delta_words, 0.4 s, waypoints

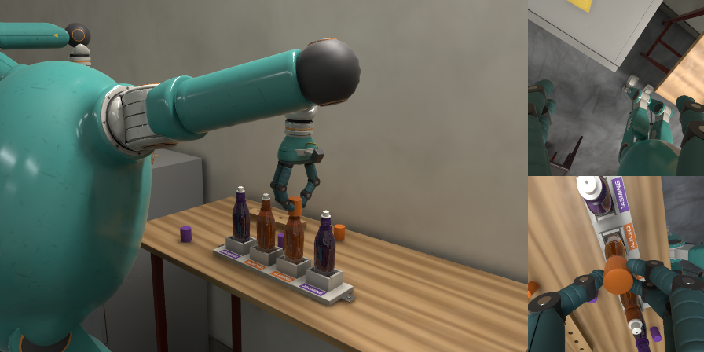R 67 327 996, -4 100 -1, -84 -4 -53, 19, tips 0 -19 145, 12 19 146, -12 17 146. L -536 205 1443, -1 100 -1, 97 0 -25, 126, tips 0 75 145, 12 -74 147, -12 -74 147. Base. Camera 501, 0 26 97, 100 0 0

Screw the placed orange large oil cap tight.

R near 3 cw 52 close 15t500511496i500491497m500491497 L right 0 B500500500
